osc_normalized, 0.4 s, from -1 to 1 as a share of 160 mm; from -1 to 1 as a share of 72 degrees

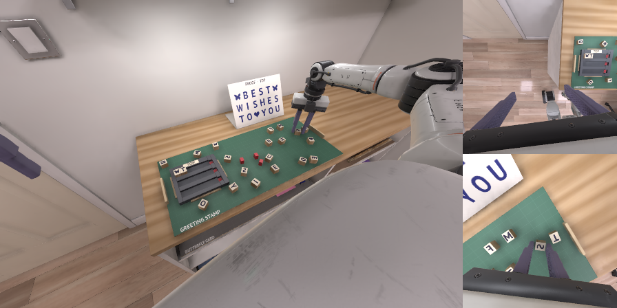R 421 -634 35, 0 0 -100, -77 -64 0, 32. L 440 199 297, 0 0 -100, 0 -100 0, 128. Base. Camera 135 -46 493, 55 -39 -74, -58 -82 0

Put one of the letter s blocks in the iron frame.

[-0.001, 0.000, 0.022, 0.000, 0.000, 0.000, 0.67, 0.000, 0.000, 0.000, 0.000, 0.000, 0.000, -1.00, 0.000, 0.000, 0.000]
